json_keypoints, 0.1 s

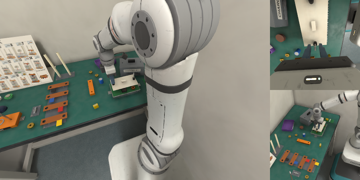R 467 96 106, 0 -1 -100, -100 0 0, 28. Camera -4 124 555, 60 -22 -77, -34 -94 0
{"arm": {"points": [466.6, 97.2, 225.9, 490.9, 96.4, 106.0, 443.1, 96.4, 105.8]}}

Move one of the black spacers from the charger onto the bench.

{"arm": {"points": [466.4, 96.5, 223.0, 490.9, 95.8, 103.1, 443.0, 95.8, 102.9]}}
